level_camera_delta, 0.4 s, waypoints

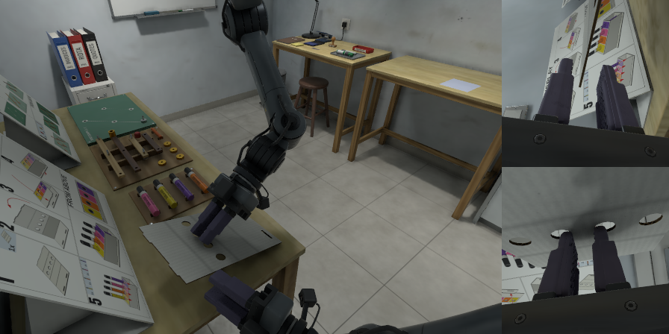R -102 451 400, -63 51 -59, 69 0 -73, 19. L -62 449 280, -82 -8 57, -27 93 -26, 26. Base. Camera 1332, -1 58 81, 100 1 0

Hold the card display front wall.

R499500500500500500481 L467497524500500501500 B500500500
